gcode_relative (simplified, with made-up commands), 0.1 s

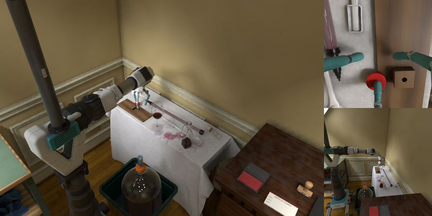R 293 -810 733, 1 -1 -100, 60 80 0, 65, tips 0 -38 200, 33 19 199, -35 20 199. Base. Camera -787 329 1992, 47 -61 -64, -79 -62 2

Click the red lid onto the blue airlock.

G91 G1 X-2.9 Y2.0 Z0.3 A0.0 B0.0 C0.0 S64.6
